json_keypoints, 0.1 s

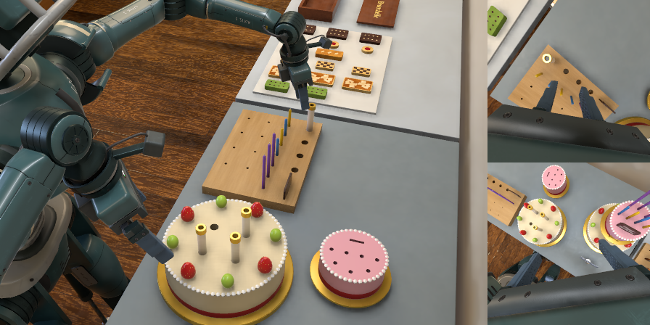R 327 -236 1250, 36 21 -91, 51 -86 0, 110. L 556 425 1027, 21 5 -98, 26 -97 0, 42. Base. Camera 504 -745 1822, -6 75 -66, 100 9 0
{"right": {"points": [283.2, -261.1, 1359.3, 293.5, -180.0, 1250.0, 359.5, -291.9, 1250.4]}, "left": {"points": [531.7, 418.6, 1143.9, 564.4, 394.4, 1026.8, 548.4, 454.7, 1026.5]}, "base": [0.0, 0.0, 0.000]}

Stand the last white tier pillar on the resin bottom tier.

{"right": {"points": [283.4, -261.0, 1359.1, 293.6, -179.9, 1249.8, 359.6, -291.9, 1250.2]}, "left": {"points": [553.3, 463.8, 1135.8, 587.2, 442.6, 1018.5, 567.6, 501.9, 1018.7]}, "base": [0.1, 0.0, 0.000]}
